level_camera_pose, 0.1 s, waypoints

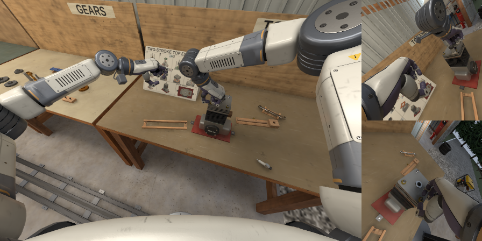R 142 414 439, 0 100 -1, 100 0 -7, 11, tips 18 29 106, 18 65 108, 7 43 74, -10 41 64, -21 39 58. L -85 341 513, 45 87 22, -77 50 -39, 10, tips 18 -29 106, 18 -65 108, 6 -44 74, -10 -40 66, -21 -39 59. Base. Head 0 50. Camera 632, 0 77 64, 100 0 0
R535603360500600499600500493011t500500500i500500500m500500500r500500500l500500500 L479585378545587522423550461010t500500500i500500500m500500500r500500500l500500500 B500500500 E500500

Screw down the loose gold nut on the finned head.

R536603360500600499579500562011r500500502 L479585378545587522423550461011m499500500l500499499 E495499
